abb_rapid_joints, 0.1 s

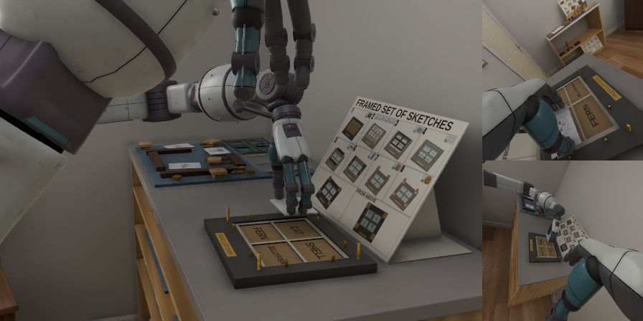R joints 140 93 -52 101 122 -107 -21, 438 -570 380, 0 0 -100, 71 71 0, 119, tips 21 -14 152, 30 130 154, 6 130 155. L joints 125 24 -81 95 106 -66 -28, 694 -137 82, 0 1 -100, 12 99 1, 75, tips 21 -11 153, 30 -104 155, 6 -108 155. Torso joints 280. Base. Camera 191 -1079 427, 38 89 -24, 92 -39 0
T_ROB_R: MoveAbsJ [139.8,93.5,-52.4,100.5,121.7,-106.8,-21.2], vmax, fine, tool0;
T_ROB_R: g_MoveTo 119.0;
T_ROB_R: Set_thumb [21.3,-13.6,151.9];
T_ROB_R: Set_index [29.9,129.6,153.6];
T_ROB_R: Set_middle [5.8,130.3,154.5];
T_ROB_L: MoveAbsJ [125.3,24.0,-80.5,94.8,106.3,-66.5,-28.0], vmax, fine, tool0;
T_ROB_L: g_MoveTo 74.5;
T_ROB_L: Set_thumb [21.0,-11.2,153.4];
T_ROB_L: Set_index [29.7,-104.1,154.7];
T_ROB_L: Set_middle [5.8,-108.2,154.9];
Set_torso [279.5];
Set_base [0.0,0.0,0.0];

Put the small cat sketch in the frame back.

T_ROB_R: MoveAbsJ [140.0,93.3,-52.1,100.4,121.7,-107.0,-20.9], vmax, fine, tool0;
T_ROB_R: Set_thumb [21.2,-13.5,151.9];
T_ROB_R: Set_index [30.0,129.5,153.6];
T_ROB_R: Set_middle [5.7,130.2,154.5];
T_ROB_L: MoveAbsJ [123.8,22.5,-81.6,94.1,105.3,-65.2,-29.4], vmax, fine, tool0;
T_ROB_L: g_MoveTo 59.8;
T_ROB_L: Set_thumb [21.3,-17.5,153.3];
T_ROB_L: Set_index [29.7,-99.8,154.6];
T_ROB_L: Set_middle [5.8,-105.4,154.6];
Set_torso [277.5];
